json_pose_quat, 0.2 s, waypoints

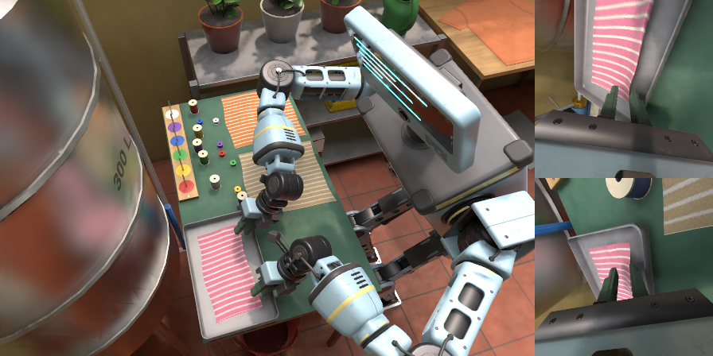R 585 -10 43, 56 1 -83, -83 -1 -56, 21. L 582 168 45, 56 0 -83, -83 -2 -56, 21. Base. Camera 647 459 983, -15 -54 -82, -96 27 0
{"right": {"position": [0.585, -0.010, 0.043], "rotation": [0.206, -0.682, 0.671, -0.204], "gripper": 0.021}, "left": {"position": [0.582, 0.168, 0.045], "rotation": [0.204, -0.682, 0.670, -0.211], "gripper": 0.021}, "base": [0.000, 0.000, 0.000]}

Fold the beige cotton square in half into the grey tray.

{"right": {"position": [0.576, -0.011, 0.055], "rotation": [0.199, -0.685, 0.673, -0.199]}, "left": {"position": [0.573, 0.168, 0.056], "rotation": [0.197, -0.684, 0.673, -0.202]}}
